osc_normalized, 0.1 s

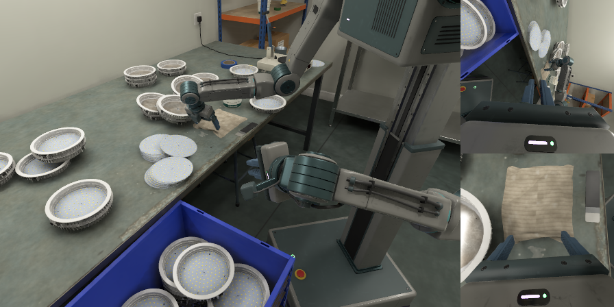R 510 -414 787, -31 -36 -88, -76 65 0, 98. L 463 171 1003, 24 -83 -51, 10 -50 86, 12. Camera 607 657 1412, -15 -79 -59, -98 19 -1

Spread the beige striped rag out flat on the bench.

[0.002, -0.002, -0.030, 0.000, 0.000, 0.000, -0.79, 0.000, 0.000, 0.000, 0.000, 0.000, 0.000, 0.77]
